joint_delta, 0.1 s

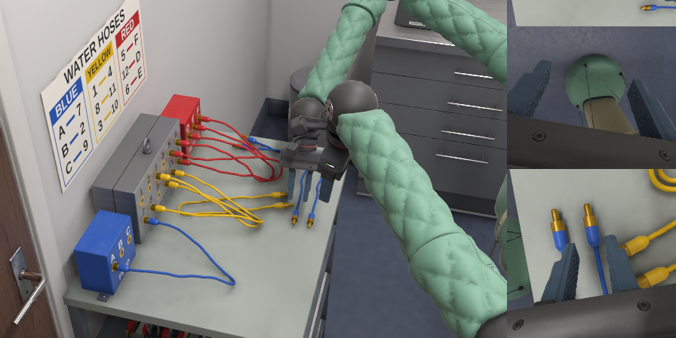R joints 106 42 -119 119 102 -42 -21, 655 -43 55, 0 46 -89, 100 -1 0, 28. L joints 135 64 -110 129 -62 82 -132, 555 245 362, 9 -20 -97, -26 -95 17, 78. Torso joints 629. Base. Camera 502 1300 1238, 15 -76 -63, -98 -20 1

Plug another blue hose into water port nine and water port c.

R478480492489474525510500 L499500500500499499500500 T501 B500500500
